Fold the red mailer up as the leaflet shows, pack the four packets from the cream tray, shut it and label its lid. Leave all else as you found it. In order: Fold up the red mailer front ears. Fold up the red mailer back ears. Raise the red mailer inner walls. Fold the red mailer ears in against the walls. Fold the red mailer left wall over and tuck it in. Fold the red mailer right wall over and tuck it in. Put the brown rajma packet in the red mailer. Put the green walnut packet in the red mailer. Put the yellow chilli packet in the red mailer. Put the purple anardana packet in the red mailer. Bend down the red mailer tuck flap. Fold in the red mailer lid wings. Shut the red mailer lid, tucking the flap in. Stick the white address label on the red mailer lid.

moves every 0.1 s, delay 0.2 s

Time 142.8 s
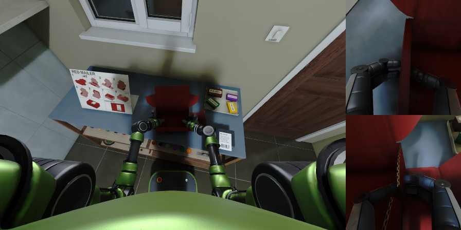C560 R531704363487553584599508511000t500492628i512507631m488507631e556657235 L472705360500574567600499501007t500512628i512488630m488488629e444657238

hold
hold
R499501501
R499501501500500500500
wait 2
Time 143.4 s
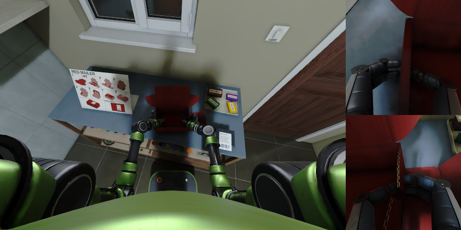C560 R532704363487554583599508511000t500492628i512507631m488507631e556657235 L472705360500575567600499501007t500512628i512488630m488488629e444657238

R499501501
Rt500512491i500489493
R499502501t500506496i500495497m500494497 L501512501506501499500t500499500
R498504500502499501500t500499500i500500501m500500501 L501507501507503498500m500501500
R497505499504499501500t500498500i500502500m500502500 L501505502
R498505499505499501500t500497500i500503500m500503500
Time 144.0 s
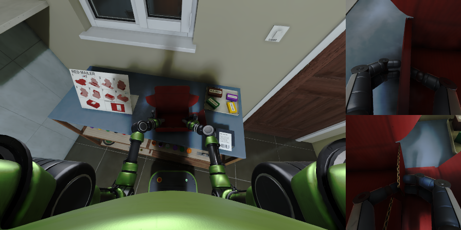C560 R532704363487554583599507510000t500492628i512507631m488508631e556657235 L472705360500575567600499501007t500512628i512488630m488488629e444657238

R499495496t500497500i500504500m500504500
R501481490504500500500t500491500i500510500m500509500
R502467487499500500500t500484501i500516500m500516500
R503458487490500499500t500480503i500521501m500518501 Lm500502500
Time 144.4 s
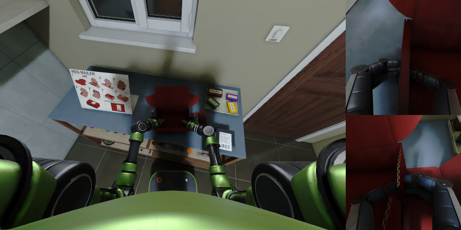C560 R531704362486553584599509512005t500488628i512510631m488510631e556657234 L472704360502574568600498499007t500511628i512487630m488487630e445657237

R504460491478500499500t500485502m500516501
R505468495467500499500
R506475498461500499500
R508479500457500498500
